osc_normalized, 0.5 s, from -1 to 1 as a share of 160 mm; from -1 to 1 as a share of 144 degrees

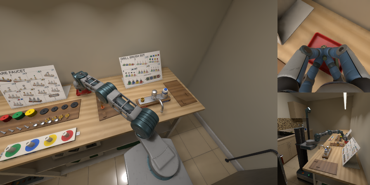R 778 479 61, 51 34 -79, -7 -90 -43, 3, tips 0 -10 157, 12 0 157, 0 13 158, -10 0 157. Base. Head -16 47. Camera 17 142 683, 65 -19 -73, -28 -96 0

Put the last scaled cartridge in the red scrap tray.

[0.003, 0.001, -0.085, -0.001, 0.001, 0.000, 1.00, 0.000, 0.016, -0.017, -0.025, 0.000, -0.025, 0.000, -0.025, -0.025, 0.022, 0.000, -0.022, 0.000, 0.000, 0.000, 0.000, 0.000]
